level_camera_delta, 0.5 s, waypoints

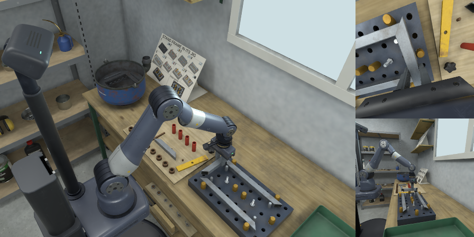R 202 1062 844, 0 100 0, -63 0 77, 24. Base. Camera 1169, 0 68 73, 100 -1 0

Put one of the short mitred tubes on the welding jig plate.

R499520499500500500476 B500500500
